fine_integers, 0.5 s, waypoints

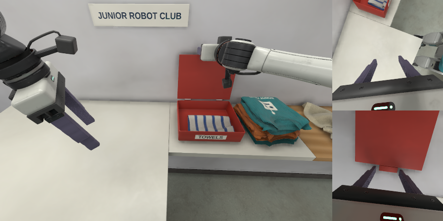R 749 -181 1062, 96 -4 -26, 5 100 0, 86. L 403 194 972, 13 -22 -97, -89 -46 -1, 80. Base. Head 0 40. Camera 155 0 1249, 76 0 -64, 0 -100 0
74899,-18147,106217,452,18318,-305,8580,40262,19411,97202,25638,-15569,3433,8040,0,0,0,-6,7009

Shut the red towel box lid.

76399,-18237,105838,463,18188,-322,8581,40262,19417,97215,25634,-15566,3437,8040,-6,-1,-2,-21,7006
